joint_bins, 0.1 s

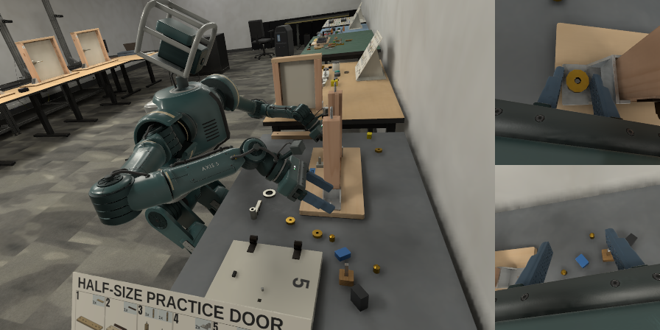R joints 106 77 -104 124 50 -52 57, 525 -309 951, 81 7 -58, 9 -100 1, 75. L joints 19 58 -28 116 39 -59 33, 518 297 786, 69 -12 -71, -16 -99 1, 37. Torso joints 282. Base. Camera 568 -900 1378, -32 82 -48, 95 29 -14

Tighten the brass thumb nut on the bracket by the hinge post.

128 128 128 128 128 128 128 173 127 129 128 129 127 129 129 52 128 128 128 128
